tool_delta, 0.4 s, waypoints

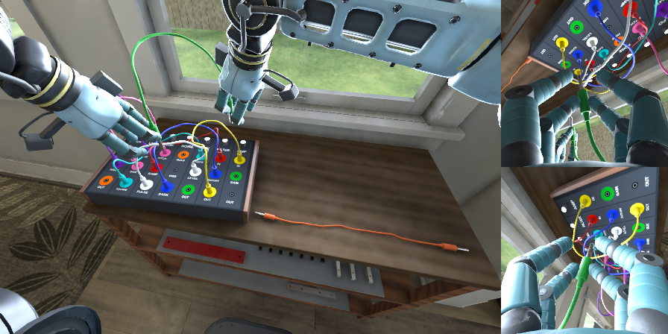R -26 237 375, -17 90 39, -49 27 -83, 23, tips 19 -20 131, 19 19 131, -19 12 133, -19 -13 134. L -199 247 295, 25 88 40, -63 -16 76, 24, tips 18 20 131, 19 -20 131, -19 -12 134, -19 12 134. Base. Camera 538, 0 75 67, 100 0 0

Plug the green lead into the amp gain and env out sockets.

R529521576500500500500i500500500m500480490r500518493 L537487583501500500501t500501500i500500500m500516493r500485494
